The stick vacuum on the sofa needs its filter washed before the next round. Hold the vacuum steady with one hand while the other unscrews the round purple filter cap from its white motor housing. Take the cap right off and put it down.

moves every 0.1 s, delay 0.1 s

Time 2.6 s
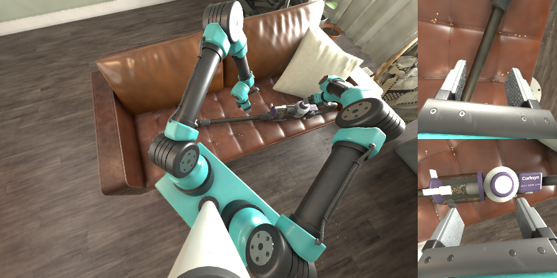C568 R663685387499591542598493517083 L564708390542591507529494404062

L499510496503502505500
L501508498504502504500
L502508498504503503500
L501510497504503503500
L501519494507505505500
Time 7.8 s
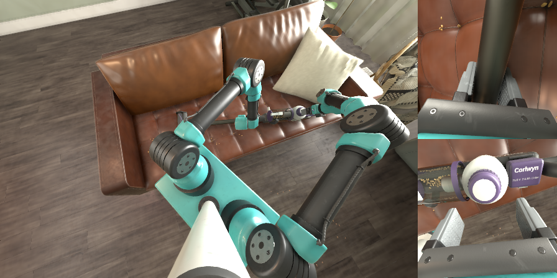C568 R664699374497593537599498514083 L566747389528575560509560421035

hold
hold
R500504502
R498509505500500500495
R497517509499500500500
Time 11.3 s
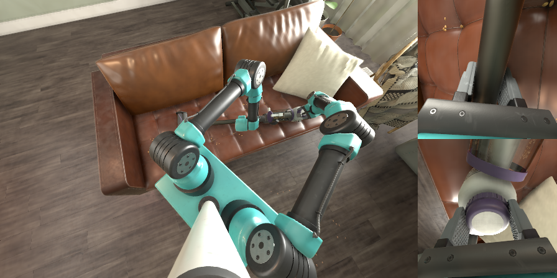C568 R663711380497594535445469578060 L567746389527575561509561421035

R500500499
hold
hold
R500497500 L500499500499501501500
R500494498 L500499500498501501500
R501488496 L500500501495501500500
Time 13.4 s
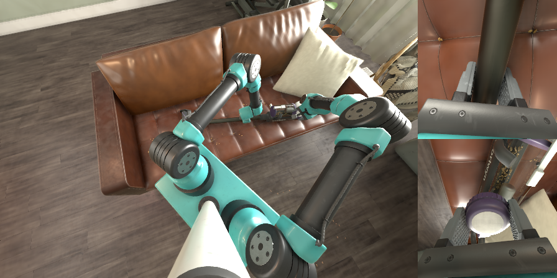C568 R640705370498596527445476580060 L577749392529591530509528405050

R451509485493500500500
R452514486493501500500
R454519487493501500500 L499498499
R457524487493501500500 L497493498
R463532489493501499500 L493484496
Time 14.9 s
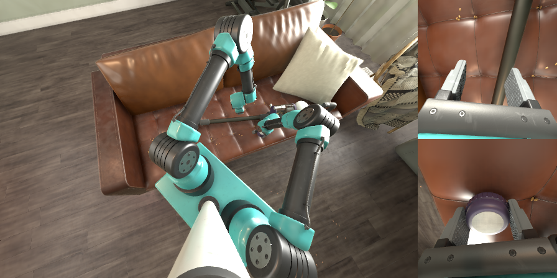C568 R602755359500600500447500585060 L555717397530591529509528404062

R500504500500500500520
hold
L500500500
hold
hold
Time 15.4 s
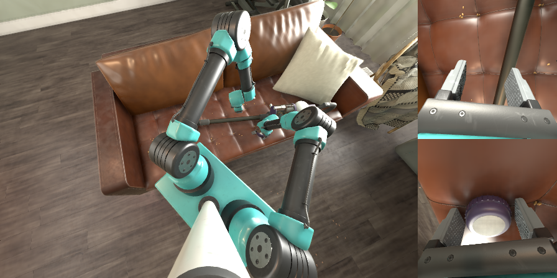C568 R603756359500600500447500585081 L554716398530591529509528404062

L500500500
hold
hold
R499495500
R499489500
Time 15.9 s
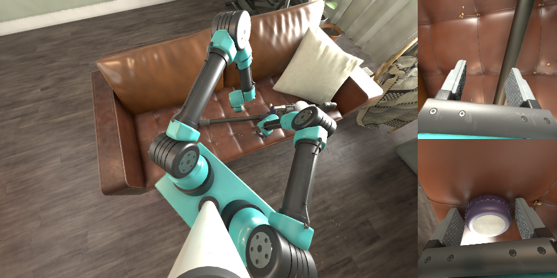C568 R602755359500600500447500585081 L554716398530591529509528404062

R500480499
R500471496
R499463491502500500500
R498459486504500499500
R497459479504500499500
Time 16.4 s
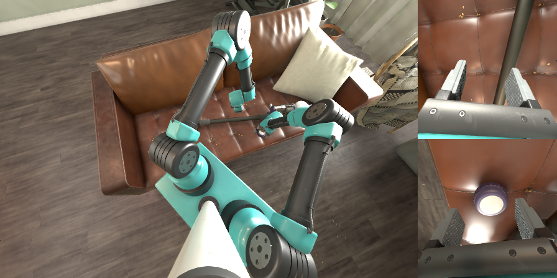C568 R602736355501600504446498584081 L554716398530591529509528404062

R496463475504500500500
R496469474504500500500
R496476476503501500500
R496484483502500500500
R498490489502500501500
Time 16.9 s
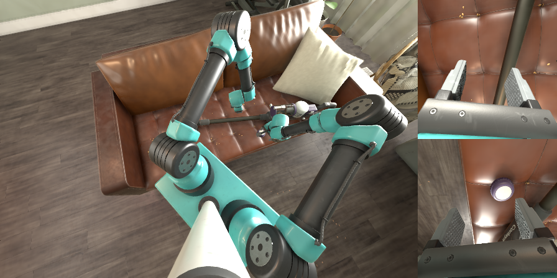C568 R599723343502600509446493584081 L554716398530591529509528404062

hold
R500499498500500500500
hold
hold
hold
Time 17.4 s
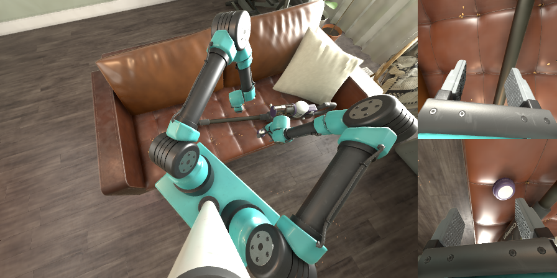C568 R599722343502599510447493584081 L554716398530591529509528404062

hold
hold
hold
hold
hold
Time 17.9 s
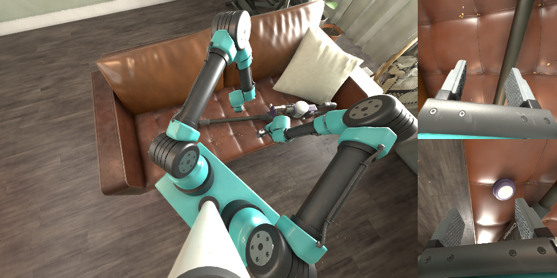C568 R599722343502599510447493584081 L554716398530591529509528404062

hold
hold
hold
hold
hold
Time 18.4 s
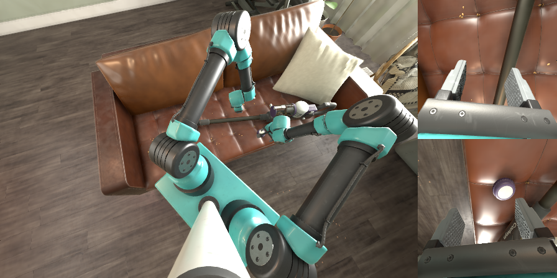C568 R599722343502599510447493584081 L554716398530591529509528404062

done
